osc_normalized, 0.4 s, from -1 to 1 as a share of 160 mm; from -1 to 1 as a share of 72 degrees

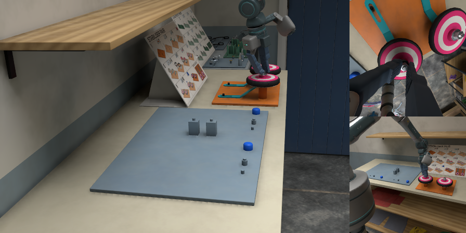R 298 -537 121, -24 -9 -97, -87 -41 25, 15. Base. Camera 818 1022 536, -10 -93 -34, -99 13 -5

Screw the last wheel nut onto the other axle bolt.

[-0.005, 0.027, -0.002, 0.003, 0.003, -0.414, 1.00, 0.000, 0.000, 0.000]
